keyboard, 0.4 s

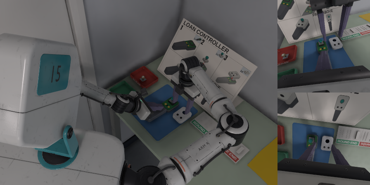R 204 984 718, 1 100 0, 62 0 -78, 68. L 109 1005 724, 67 63 40, 51 1 -86, 0. Base. Camera 1051, 1 78 63, 100 -1 0

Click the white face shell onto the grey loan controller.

R> d6 f19 s15
